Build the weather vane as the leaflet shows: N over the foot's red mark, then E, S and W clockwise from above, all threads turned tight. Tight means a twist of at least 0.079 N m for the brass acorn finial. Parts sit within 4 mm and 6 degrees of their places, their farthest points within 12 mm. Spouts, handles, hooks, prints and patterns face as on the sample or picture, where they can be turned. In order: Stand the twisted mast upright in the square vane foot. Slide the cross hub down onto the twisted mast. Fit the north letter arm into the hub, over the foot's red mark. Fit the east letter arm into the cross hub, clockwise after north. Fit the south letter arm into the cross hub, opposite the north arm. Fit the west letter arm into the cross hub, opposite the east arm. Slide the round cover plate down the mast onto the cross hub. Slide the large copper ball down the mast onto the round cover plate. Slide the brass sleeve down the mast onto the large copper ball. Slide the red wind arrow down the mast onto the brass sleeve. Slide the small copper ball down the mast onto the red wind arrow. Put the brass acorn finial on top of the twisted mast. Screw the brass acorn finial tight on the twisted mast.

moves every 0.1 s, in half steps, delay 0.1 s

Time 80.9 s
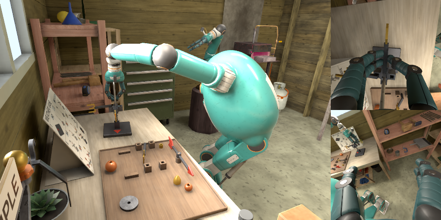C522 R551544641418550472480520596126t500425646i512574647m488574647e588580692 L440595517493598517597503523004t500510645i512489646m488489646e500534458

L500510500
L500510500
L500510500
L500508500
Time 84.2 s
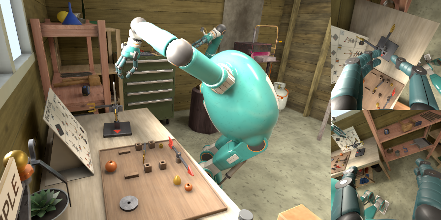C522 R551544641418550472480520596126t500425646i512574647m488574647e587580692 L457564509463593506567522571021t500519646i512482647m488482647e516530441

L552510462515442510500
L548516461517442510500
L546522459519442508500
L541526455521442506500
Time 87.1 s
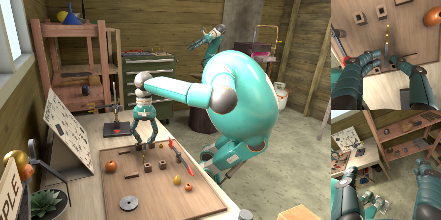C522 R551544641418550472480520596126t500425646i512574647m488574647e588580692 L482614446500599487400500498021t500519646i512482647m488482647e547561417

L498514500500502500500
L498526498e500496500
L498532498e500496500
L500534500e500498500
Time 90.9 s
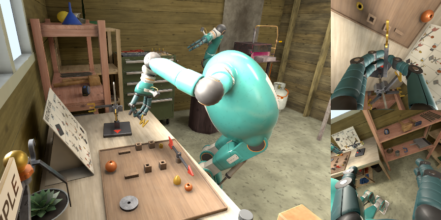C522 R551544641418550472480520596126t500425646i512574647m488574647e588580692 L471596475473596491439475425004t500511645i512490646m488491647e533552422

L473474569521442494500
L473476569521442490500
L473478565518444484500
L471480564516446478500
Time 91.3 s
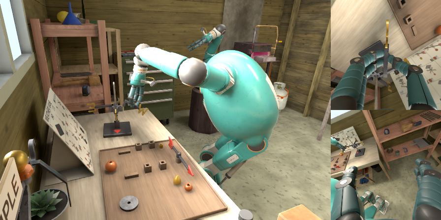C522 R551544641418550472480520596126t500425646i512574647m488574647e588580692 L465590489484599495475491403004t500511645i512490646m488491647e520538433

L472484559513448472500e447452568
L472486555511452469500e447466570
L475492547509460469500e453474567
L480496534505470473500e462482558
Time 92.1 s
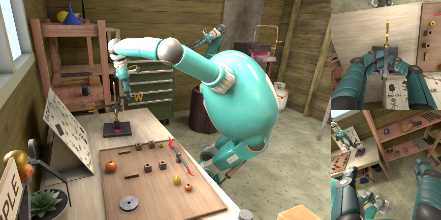C522 R551544641418550472480520596126t500425646i512574647m488574647e588580692 L458589505519598504521500402004t500511645i512490646m488491647e505529455

hold
hold
L502498500502500502500
L502500502506498501500
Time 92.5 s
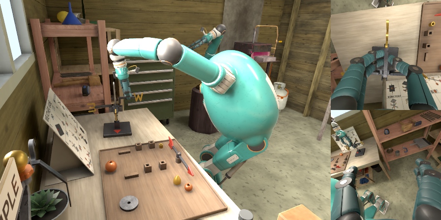C522 R551544641418550472480520596126t500425646i512574647m488574647e588580692 L458589505518598504521500402004t500511645i512490646m488491647e505529455

L502504502508498501500
L502508502508498501500
L502508500504500502500
L502506500
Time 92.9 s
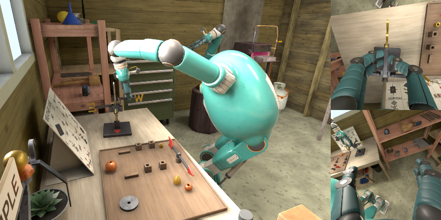C522 R551544641418550472480520596126t500425646i512574647m488574647e587580692 L459590505517598509522506403004t500511645i512490646m488491647e506530452

L500504500
L500502500
hold
hold
hold
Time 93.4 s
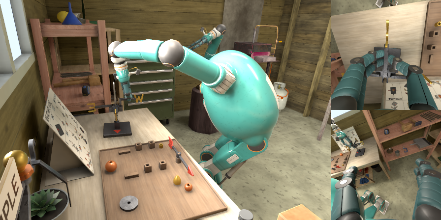C522 R551544641418550472480520596126t500425646i512574647m488574647e587580692 L459591505517598509521505402004t500511645i512490646m488491647e506530452

hold
L500504500
L500508500
L500510500
L500510500
L500510500
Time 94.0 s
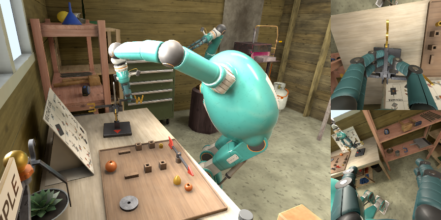C522 R551544641418550472480520596126t500425646i512574647m488574647e587580692 L459593505517598509521505402004t500511645i512490646m488491647e506530452

L500510500
L500510500
L500510500502498500500
L500510500
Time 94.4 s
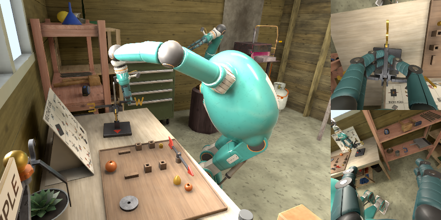C522 R551544641418550472480520596126t500425646i512574647m488574647e588580692 L459595505517598509522506403004t500511645i512490646m488491647e506531452

L500510500500500500500
L502510500
L502510500
hold
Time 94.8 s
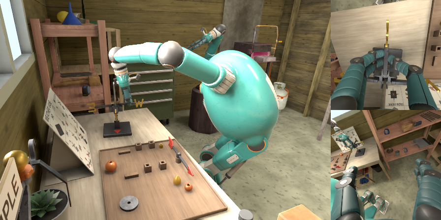C522 R551544641418550472480520596126t500425646i512574647m488574647e587580692 L459598505517598510522506403004t500511645i512490646m488490647e506531452

L500500500
hold
hold
hold
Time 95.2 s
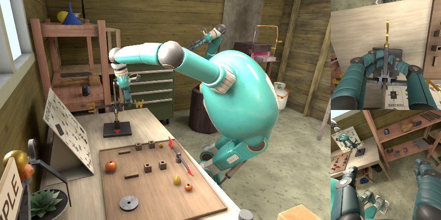C522 R551544641418550472480520596126t500425646i512574647m488574647e587580692 L459598505517598510522506403004t500511645i512490646m488490646e506531452

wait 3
Lt500482491
Lt500491496i500507497m500508497
Lt500501500i500499500m500499500
Lt500502500i500498500m500498500
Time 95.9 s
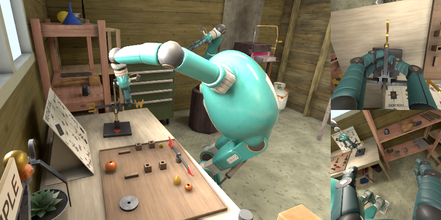C522 R551544641418550472480520596126t500425646i512574647m488574647e587580692 L459598505517598510522506403005t500512645i512489647m488490647e506531452

Lt500503500i500497500m500497500
Lt500503500i500497500m500497500
Lt500505500i500495500m500494500
Lt500503500
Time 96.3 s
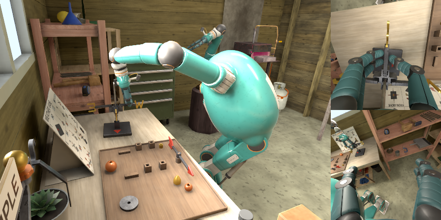C522 R551544641418550472480520596126t500425646i512574647m488574647e588580692 L459598505517598510522506403013t500516645i512486647m488486647e506531452

Lt500502500
Lt500501500i500498500
hold
hold
L500482500t500505500i500495500m500495500
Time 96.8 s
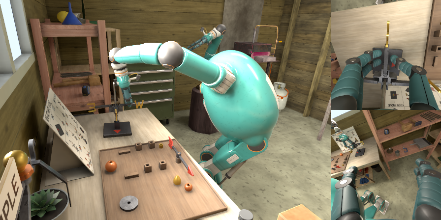C522 R551544641418550472480520596126t500425646i512574647m488574647e587580692 L459598505517598510522506403019t500518645i512483647m488482647e506531452

L502466498500500502500t500513500i500487500m500487500
L504462483495504511500t500520500i500480500m500480500
L506470463488510521500
L511484434485516530500
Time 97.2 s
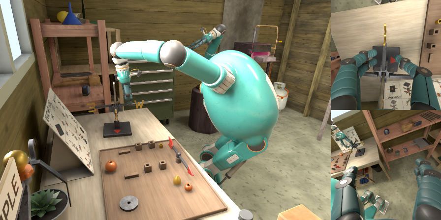C522 R551544641418550472480520596126t500425646i512574647m488574647e587580692 L459591501509599505518504402052t500535646i512466647m488466647e509530448

L514500410482522534500
L517508394479526532500
L518512387479528528500
L518514385480528522500
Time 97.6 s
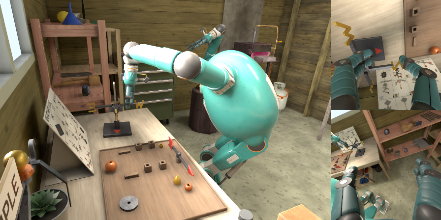C522 R551544641418550472480520596126t500425646i512574647m488574647e587580692 L462592479484598492499492400060t500539645i512462647m488462647e523542430

L518516385482528518500e576578439
L517518381481528514500e579572451
L517518379483526510500
L517520381485526506500
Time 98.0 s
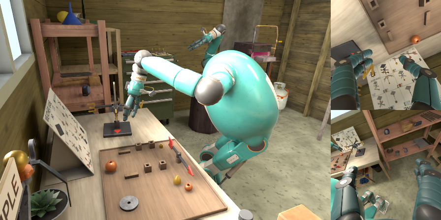C522 R551544641418550472480520596126t500425646i512574647m488574647e588580692 L465595453470594485480479404060t500539645i512462647m488462647e541559419

L515520382486528502500
L515522380488528497500
L515524380489528493500e553526492
L515524382491528489500e540512496
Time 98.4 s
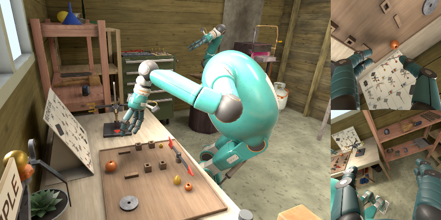C522 R551544641418550472480520596126t500425646i512574647m488574647e587580692 L468600427468593484461471413060t500539645i512462647m488462647e555569416

L516524384495528487500e528504497
L513528382498528482500
L514528384502528480500
L510528388506528477500
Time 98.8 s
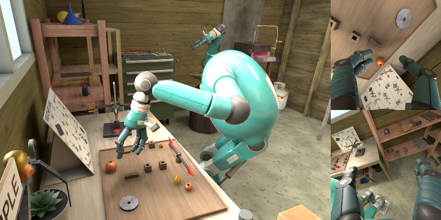C522 R551544641418550472480520596126t500425646i512574647m488574647e587580692 L472605401477597489440477423060t500539645i512462647m488462647e557568415

L509532396507528473500
L507534415509524473500
L505532435510518477500
L502528460506510483500
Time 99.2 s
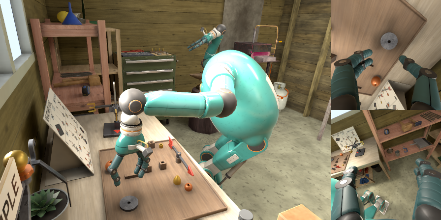C522 R551544641418550472480520596126t500425646i512574647m488574647e587580692 L474613382495600499425496434060t500539645i512462647m488462647e542562418

L500524480503504490500
L501514492
hold
hold
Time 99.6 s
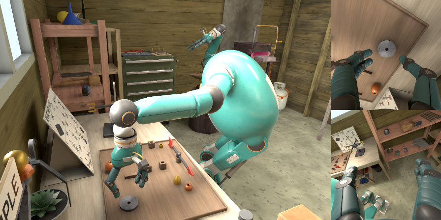C522 R551544641418550472480520596126t500425646i512574647m488574647e587580692 L474616379500600501424500435060t500539645i512462647m488462647e537561420

hold
L498508498
L498516496498502500500
L497526494
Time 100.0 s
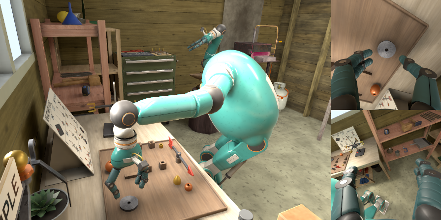C522 R551544641418550472480520596126t500425646i512574647m488574647e587580692 L474618379500600500423500436060t500539645i512462647m488462647e537562420

L500534496
L498536498
L498534498
L500524498
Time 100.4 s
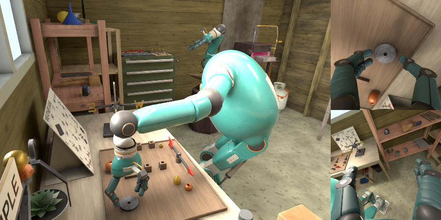C522 R551544641418550472480520596126t500425646i512574647m488574647e587580692 L474626378500600500423500436060t500539645i512462647m488462647e536565420

L500516500
hold
hold
hold
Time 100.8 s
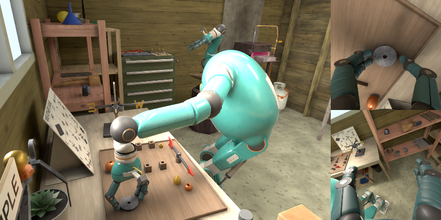C522 R551544641418550472480520596126t500425646i512574647m488574647e587580692 L474628378500600500423500436060t500539645i512462647m488462647e536566420

L500502500
L500506500
L500508500
L500510500
L500500500
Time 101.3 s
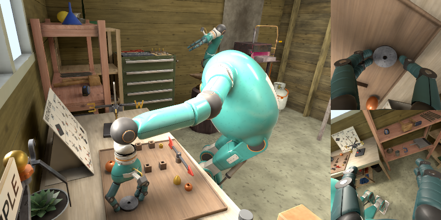C522 R551544641418550472480520596126t500425646i512574647m488574647e587580692 L474629378500600500423500436060t500539645i512462647m488462646e536567420

hold
hold
hold
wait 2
L500494500t500498500i500502500m500502500
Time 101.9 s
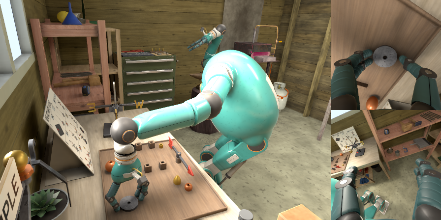C522 R551544641418550472480520596126t500425646i512574647m488574647e587580692 L474629378500600500423500436060t500539645i512462647m488462647e536567420

L500490500t500495500i500505500m500505500
L500492500
Lt500495500i500505500m500505500
Lt500495500i500505500m500505500
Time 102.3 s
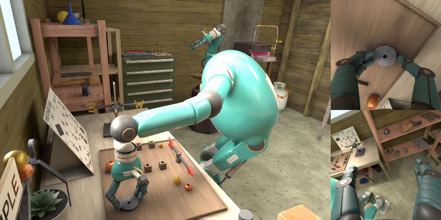C522 R551544641418550472480520596126t500425646i512574647m488574647e587580692 L474627378500600500423500436051t500534645i512467647m488466647e536566420

Lt500495500i500505500m500505500
Lt500495500i500505500m500505500
Lt500495500i500505500m500506500
Lt500495500i500505500m500506500
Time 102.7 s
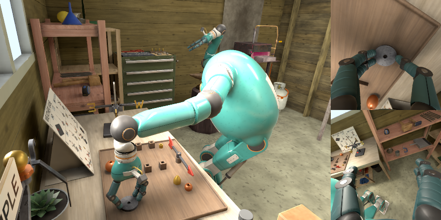C522 R551544641418550472480520596126t500425646i512574647m488574647e587580692 L474627378500600500423500436040t500529645i512472647m488471647e536566420

Lt500495500i500505500m500506500
Lt500495500i500505500m500506500
Lt500499500i500501500m500506500
Lt500494498i500505498m500505498
Lt500483494i500512496m500513496
L500498500t500473489i500519493m500520492
